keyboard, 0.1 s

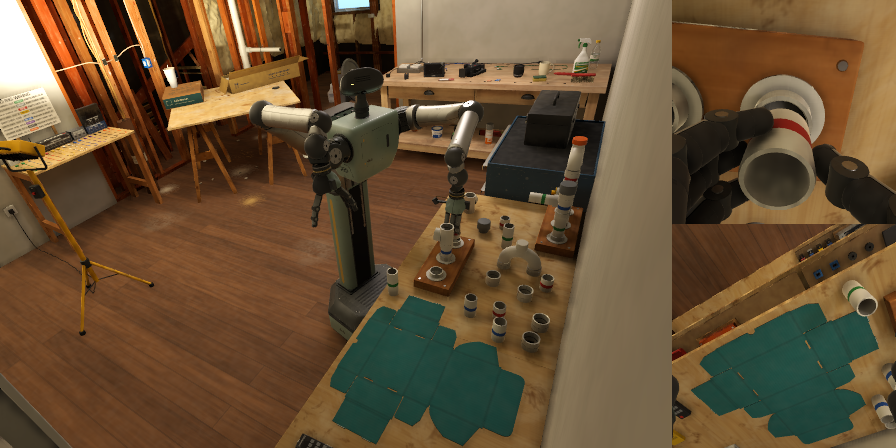R -98 702 1121, 10 99 -13, 83 -1 55, 126, tips 0 -75 145, 23 74 147, 0 74 147, -23 74 147. L 374 988 1365, -2 100 -5, 51 5 86, 36, tips 0 24 144, 23 -15 144, 0 -29 147, -23 -20 145. Base. Camera 1102, -7 55 83, 99 13 0

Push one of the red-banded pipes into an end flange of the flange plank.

L> f3 x15
